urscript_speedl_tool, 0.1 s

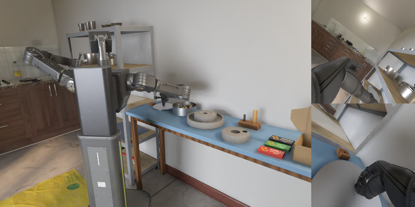R 44 523 1754, 0 95 32, 2 -32 95, 17, tips 12 24 104, 19 53 106, 5 53 105, -8 34 52, -17 33 47. L -625 133 1721, 21 15 97, 97 6 -22, 81, tips 13 10 103, 18 -89 104, 3 -89 105, -11 -90 102, -24 -88 86. Base. Camera 556, -1 28 96, 100 5 0

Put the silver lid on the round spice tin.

speedl(in_tool([-0.007, 0.034, -0.085, 0.00, 0.00, 0.00]), a=5) # right
rq_move(250) # right
set_thumb([0.000, 0.000, 0.000]) # right
set_index([0.000, 0.000, 0.000]) # right
set_middle([0.000, 0.000, 0.000]) # right
set_ring([0.000, 0.000, 0.000]) # right
set_little([0.000, 0.000, 0.000]) # right
speedl(in_tool([0.000, 0.000, 0.000, 0.00, 0.00, 0.00]), a=5) # left
rq_move(0) # left
set_thumb([0.000, 0.000, 0.000]) # left
set_index([0.000, 0.000, 0.000]) # left
set_middle([0.000, 0.000, 0.000]) # left
set_ring([0.000, 0.000, 0.000]) # left
set_little([0.000, 0.000, 0.000]) # left
set_base([0.000, 0.000, 0.00])
